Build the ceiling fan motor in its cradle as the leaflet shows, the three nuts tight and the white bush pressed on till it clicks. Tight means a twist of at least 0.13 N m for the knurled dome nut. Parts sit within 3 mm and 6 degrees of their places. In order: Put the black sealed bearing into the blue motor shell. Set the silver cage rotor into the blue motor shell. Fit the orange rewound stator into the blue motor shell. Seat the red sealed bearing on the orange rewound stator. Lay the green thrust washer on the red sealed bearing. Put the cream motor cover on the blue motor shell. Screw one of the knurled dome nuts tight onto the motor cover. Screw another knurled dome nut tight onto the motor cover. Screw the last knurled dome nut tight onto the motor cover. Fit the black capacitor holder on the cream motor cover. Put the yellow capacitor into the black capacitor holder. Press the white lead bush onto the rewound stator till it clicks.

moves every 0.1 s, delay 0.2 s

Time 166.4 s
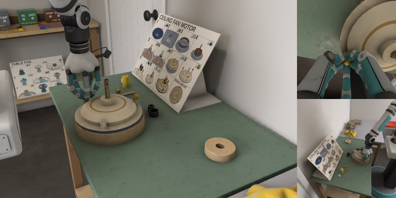C527 R447603464500600500476500403012t500486647i514495646m508512646r491512646l487495646e416460407

R499498499t500504498i495502497m497497498r503497498l506500497
R499496499t500501500i500500501m500501500r500501500l500501500
R500495498500486500500t500499500i501500500l499500500
R499496498500465500500m500501500r500501500
R499498499500452500500t500499499i501500499r500500499l499499499
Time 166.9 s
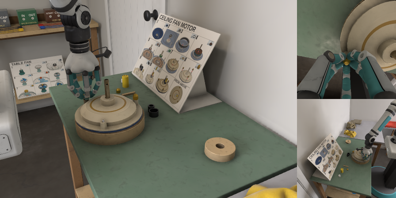C527 R447602464500600500479500402015t500485647i515495647m509513646r491513646l486495647e416460407

R500499499500449500500t500499499i501499499m502501499r499501499
R500499499500448500500t500497500i503498500m503503500r498503500l496499500
R500499499500448500500t500497500i503498500r498502501
R499499499500448500500t500497500i502499500m502502500
